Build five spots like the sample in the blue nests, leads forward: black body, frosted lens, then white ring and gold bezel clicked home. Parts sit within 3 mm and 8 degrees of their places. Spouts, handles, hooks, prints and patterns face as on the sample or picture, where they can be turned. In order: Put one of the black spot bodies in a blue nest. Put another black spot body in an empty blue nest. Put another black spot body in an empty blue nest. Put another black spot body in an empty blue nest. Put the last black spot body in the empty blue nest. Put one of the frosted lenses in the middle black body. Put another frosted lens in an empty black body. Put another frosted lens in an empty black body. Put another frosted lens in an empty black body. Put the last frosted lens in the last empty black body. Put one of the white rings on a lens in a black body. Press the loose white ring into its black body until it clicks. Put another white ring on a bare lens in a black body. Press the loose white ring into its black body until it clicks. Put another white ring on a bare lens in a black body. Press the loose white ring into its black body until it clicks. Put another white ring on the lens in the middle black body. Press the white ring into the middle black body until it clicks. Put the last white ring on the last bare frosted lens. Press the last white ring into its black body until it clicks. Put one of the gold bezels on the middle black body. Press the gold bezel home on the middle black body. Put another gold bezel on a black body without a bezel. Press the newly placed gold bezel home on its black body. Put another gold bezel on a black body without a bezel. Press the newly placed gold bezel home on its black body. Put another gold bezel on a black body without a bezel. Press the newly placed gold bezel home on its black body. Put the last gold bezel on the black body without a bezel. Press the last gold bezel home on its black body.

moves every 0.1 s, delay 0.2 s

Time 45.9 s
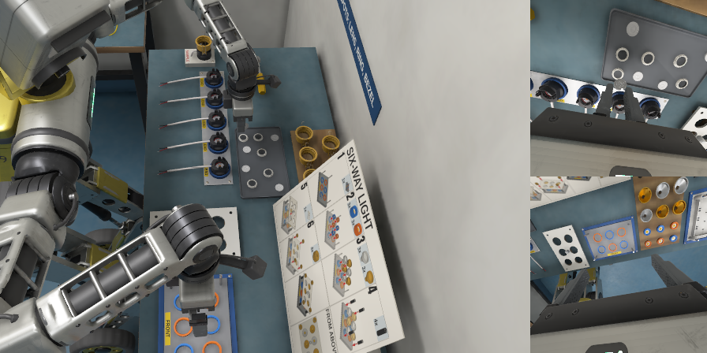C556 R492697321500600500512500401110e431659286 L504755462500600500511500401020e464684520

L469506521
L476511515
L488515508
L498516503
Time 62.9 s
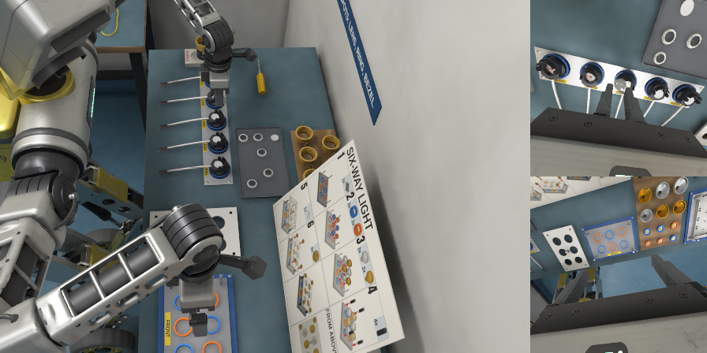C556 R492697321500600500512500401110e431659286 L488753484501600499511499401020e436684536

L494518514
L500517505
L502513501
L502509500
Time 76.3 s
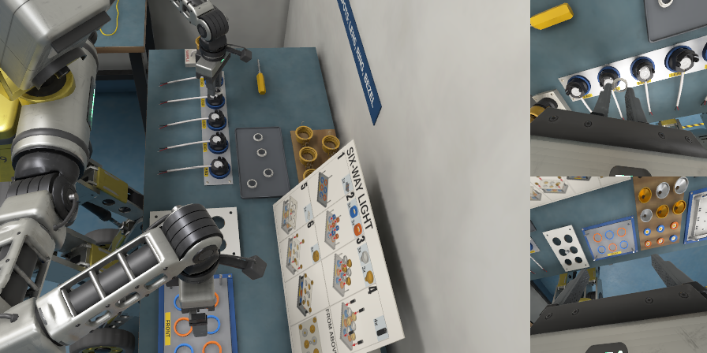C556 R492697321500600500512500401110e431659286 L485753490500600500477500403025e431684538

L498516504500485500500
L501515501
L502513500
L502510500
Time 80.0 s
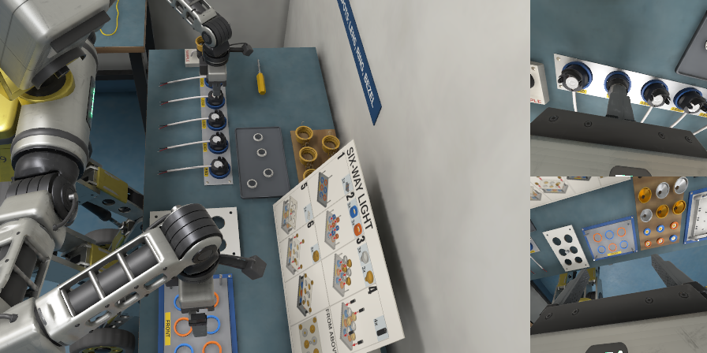C556 R492697321500600500512500401110e431659286 L488761494500600500511500401000e435686537

L496495500
L498498500500500500530
L500499500
hold
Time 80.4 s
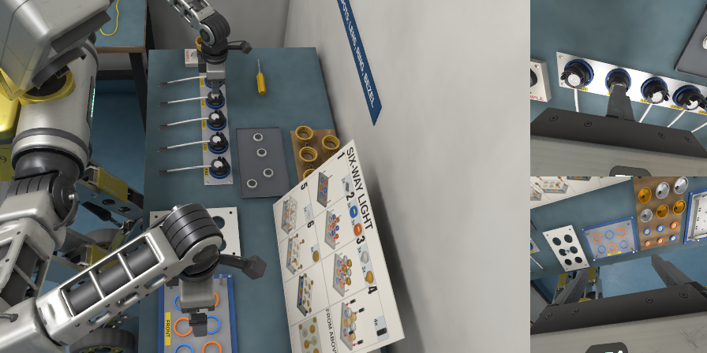C556 R492697321500600500512500401110e431659286 L487759494500600500511500401000e433686538

hold
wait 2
L500502500500500500470
L500504499
L500505499
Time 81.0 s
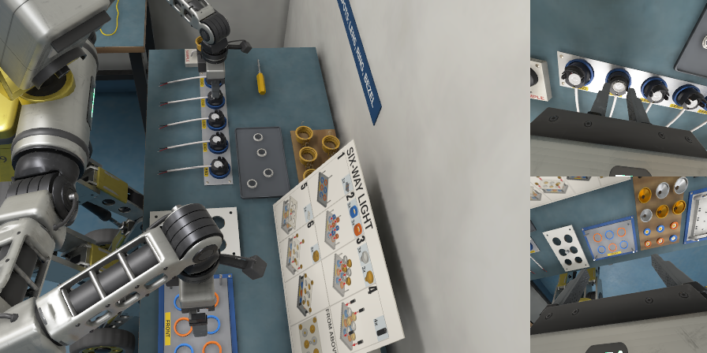C556 R492697321500600500512500401110e431659286 L487759494500600500511500401030e433686538

L501505500
L501504500
L500503500
L499503501
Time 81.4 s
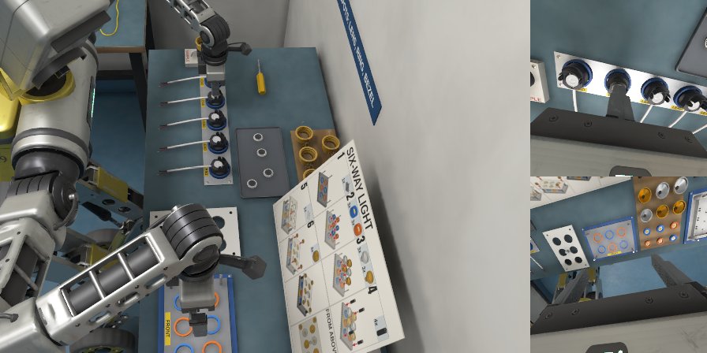C556 R492697321500600500512500401110e431659286 L487761494500600500511500401000e434686537

L498503502
hold
L500503501
Le502497500
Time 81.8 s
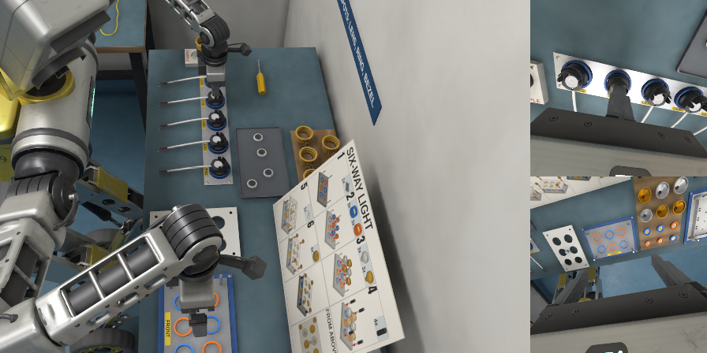C556 R492697321500600500512500401110e431659286 L487762494500600500511500401000e433687537

hold
hold
L500500500
L500499500
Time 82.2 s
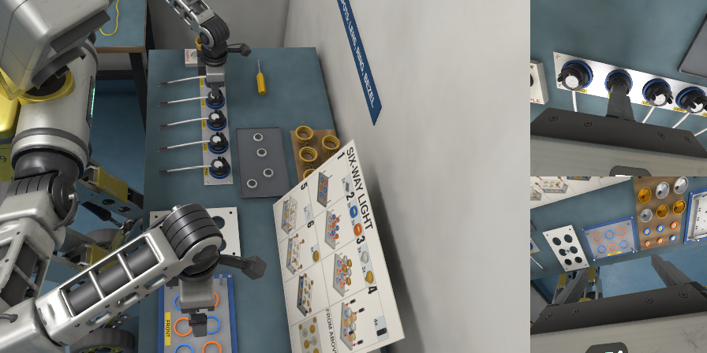C556 R492697321500600500512500401110e431659286 L487762494500600500511500401000e434686537

L500503500
L499507500
L498510500
L498512500
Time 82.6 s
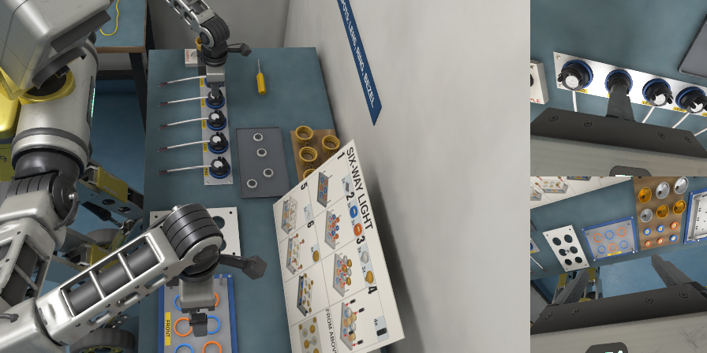C556 R492697321500600500512500401110e431659286 L487762494500600500511500401000e434686537

hold
hold
hold
L499496501
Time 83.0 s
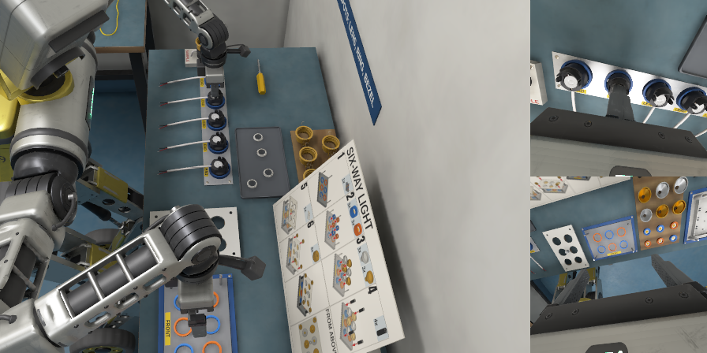C556 R491697321500600500512500401110e431659286 L487763494501600500511500401000e434686537

L501482499
L510476487
L517482474500500500533
L523491466e540493482
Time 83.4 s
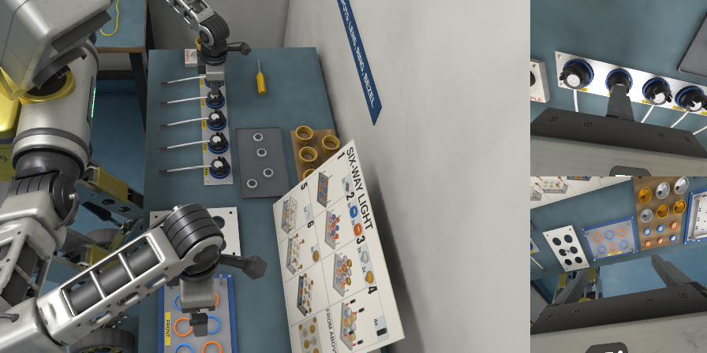C556 R492697321500600500512500401110e431659286 L488758493500600500511500401000e435685537

L526498462e543495478
L527502460e543498473
L526504460
L526505461
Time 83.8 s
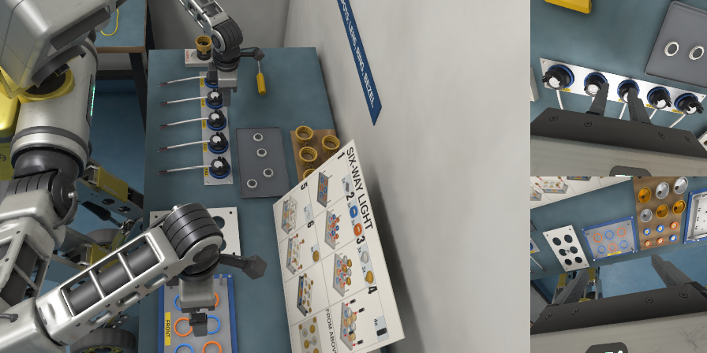C556 R492697321500600500512500401110e431659286 L498755478500600500511500401033e453683528

L526507461
L526510461
L524513463
L519515471
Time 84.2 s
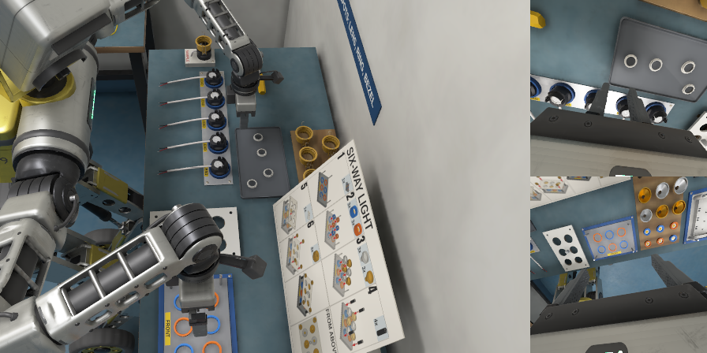C556 R492697321500600500512500401110e431659287 L510758461499600500511500401033e469686514

L514516480
L507511490
L502503497
hold
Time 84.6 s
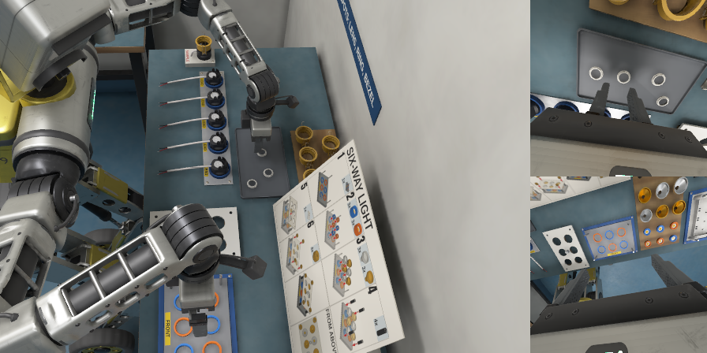C556 R492697321500600500512500401110e431659287 L518764449500600500511500401033e476690504

hold
L500509501
L500516501
L500514500
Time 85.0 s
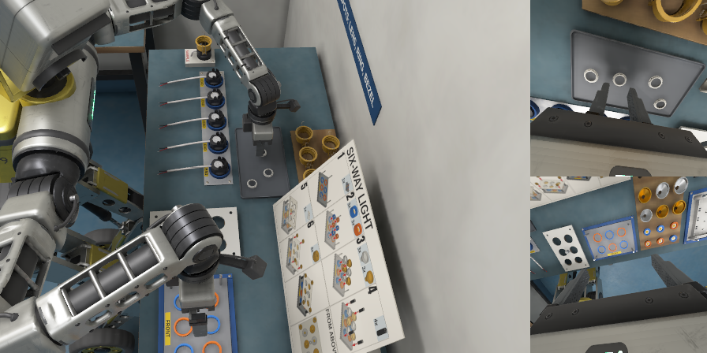C556 R492697321500600500512500401110e431659287 L518766449500600500511500401033e476691504

L501508500
hold
hold
L500500499500500500490
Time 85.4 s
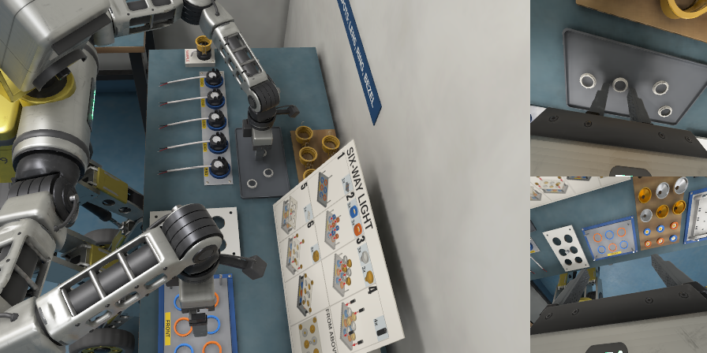C556 R492697321500600500512500401110e431659287 L518770450500600500511500401033e476693503

hold
L500500500
hold
L500500500500500500497
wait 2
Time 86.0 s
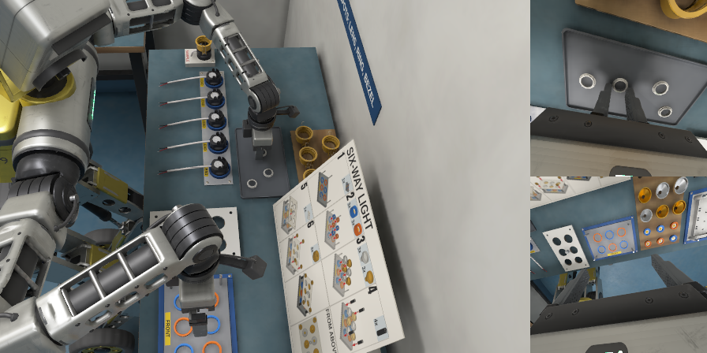C556 R492697321500600500512500401110e431659287 L518770449500600500511500401025e476693503

L500494500
L498487500
L489478502
L479473504
Re500500500 L468475506e487483521
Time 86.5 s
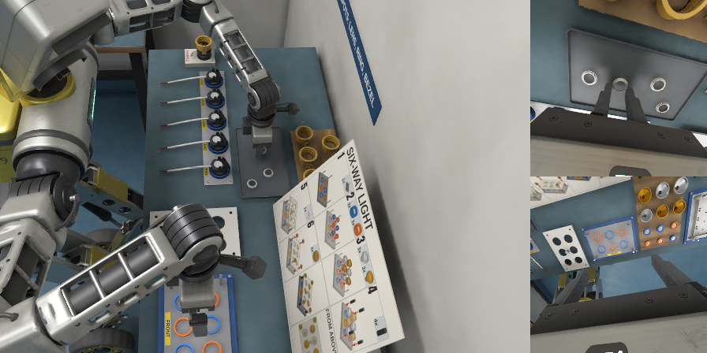C556 R492697321500600500512500401110e431659287 L516764449500600500511500401025e475690505

L459481507e484486523
L455487508e483491522
L455492508e483494520
L461502506
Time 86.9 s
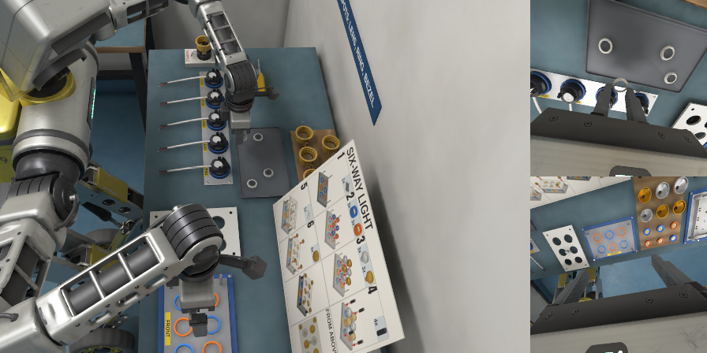C556 R492697321500600500512500401110e431659287 L502756452500600500511500401025e470685512

L470511504
L485515503
L497516502
L502513500
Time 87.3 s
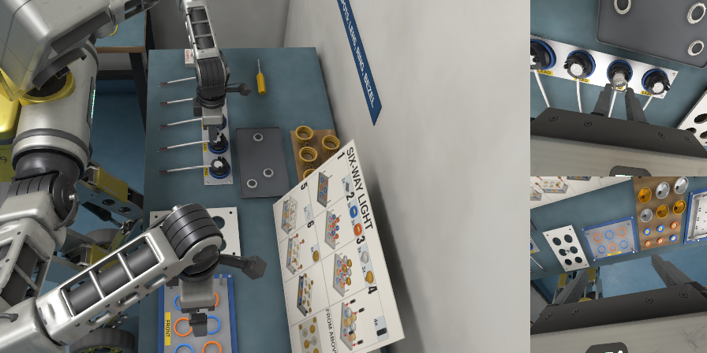C556 R492697321500600500512500401110e431659287 L487758454500600500511500401025e463686520

L502509499
L501505500
hold
hold
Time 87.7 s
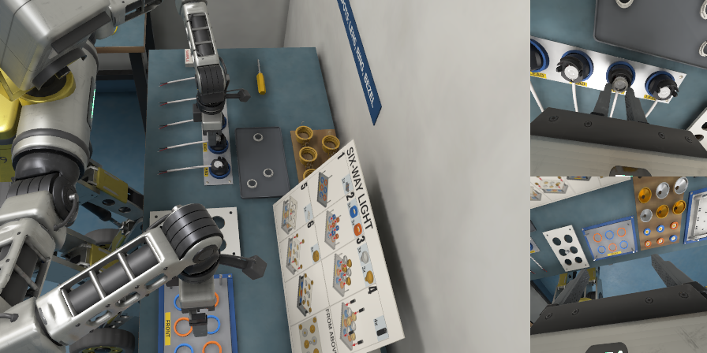C556 R492697321500600500512500401110e431659287 L487763454500600500511500401025e464688519

L500500500500500500504
hold
hold
hold
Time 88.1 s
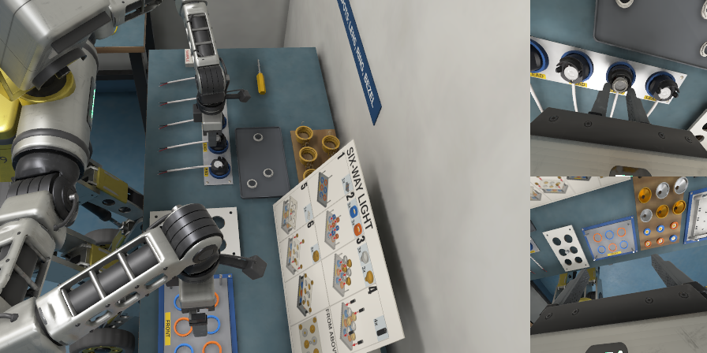C556 R492697321500600500512500401110e431659287 L487763454500600500511500401029e464688519

hold
L500494500
L501487500
L505490501
L508498501500500500471
L507502501
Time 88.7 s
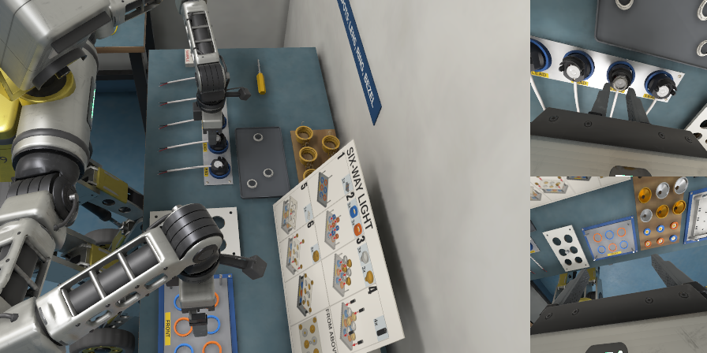C556 R492697321500600500512500401110e431659287 L488759454500600500511500401029e464687520

L503503500
L500504500
L500505500
L501505500
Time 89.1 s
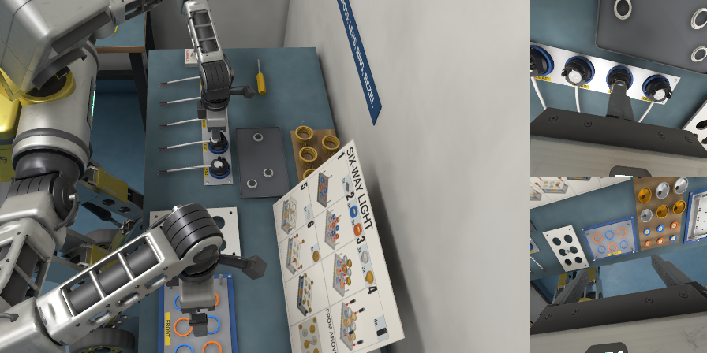C556 R492697321500600500512500401110e431659287 L490760454500600500511500401000e464687519

L501503500
L502503500
L505503500
L505503499
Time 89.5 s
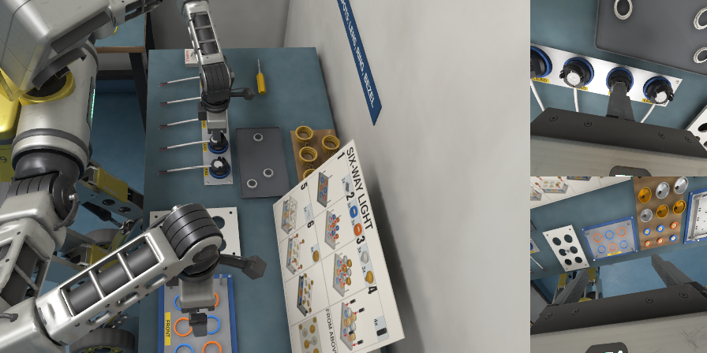C556 R492697321500600500512500401110e431659287 L490761454500600500511500401000e464688519

L504504500
hold
hold
hold
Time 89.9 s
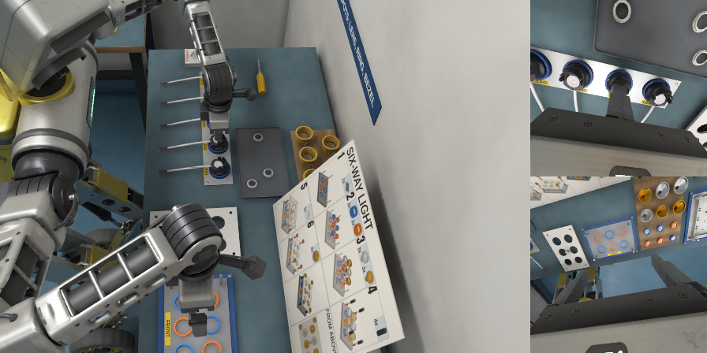C556 R492697321500600500512500401110e431659287 L492762455500600500511500401000e465688518

L499498499
L498498499
L498502500
L499507500
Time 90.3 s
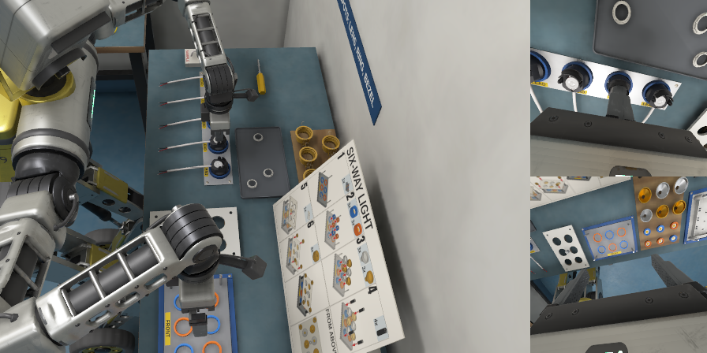C556 R492697321500600500512500401110e431659287 L492762454500600500511500401000e465688518

L499509500e501500500
L498512501
L498512501
hold
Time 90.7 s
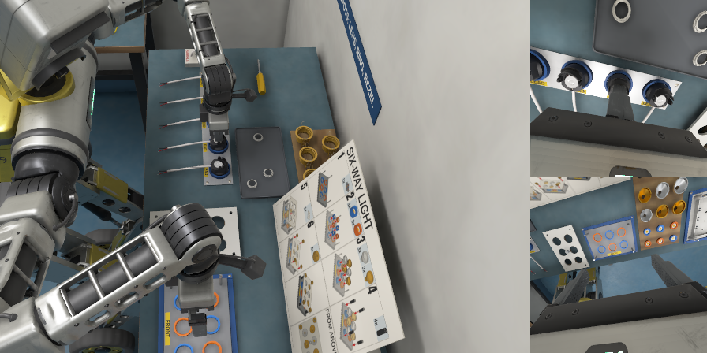C556 R491697321500600500512500401110e431659287 L492763454501600500511500401000e465688518

hold
L498516501
L497518501
L497518501
hold
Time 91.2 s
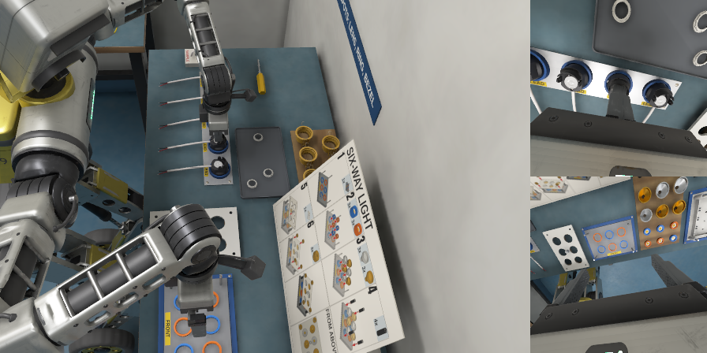C556 R491697321500600500512500401110e431659287 L491763454501600500511500401000e465688518

hold
L499500501
L501483498
L510475485
L518479471500500500533
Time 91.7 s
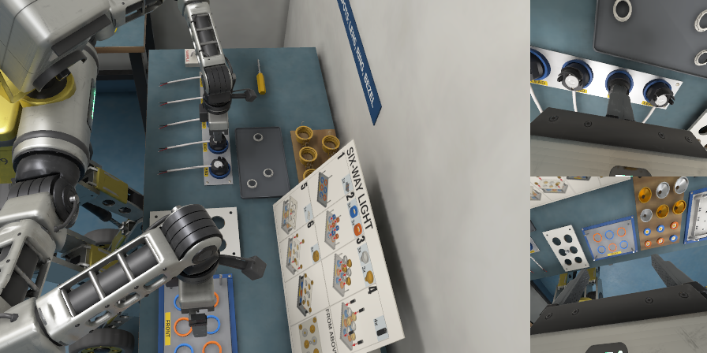C556 R492697321500600500512500401110e431659287 L492760454500600500511500401000e465687518

L525493462500500500500
L528503457e528500457
L529510456
L527514458
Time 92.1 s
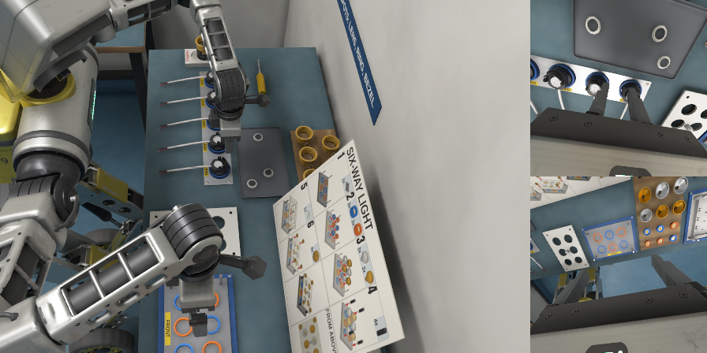C556 R492697321500600500512500401110e431659287 L500755441500600500511500401033e473685509

L521519467
L515520478
L508513490
L502505497
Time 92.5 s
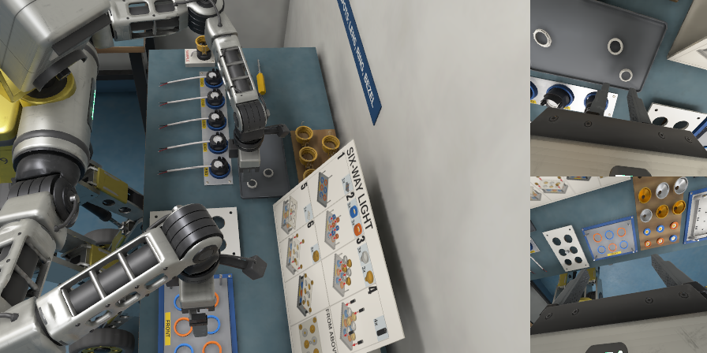C556 R492697321500600500512500401110e431659287 L512763424500600500511500401033e483691488

hold
hold
L500508501
L500516501
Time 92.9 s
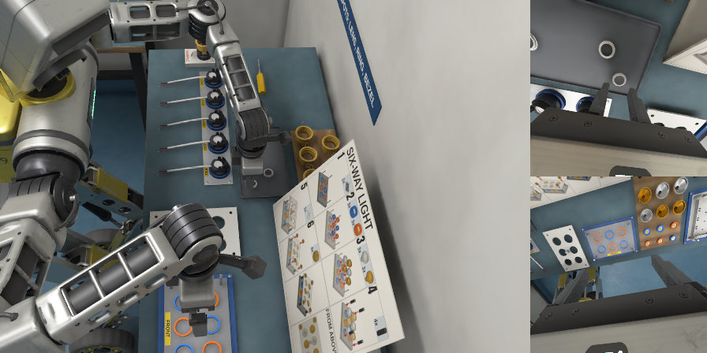C556 R492697321500600500512500401110e431659287 L512764424500600500511500401033e483691487

L500514500
L500508500
hold
hold
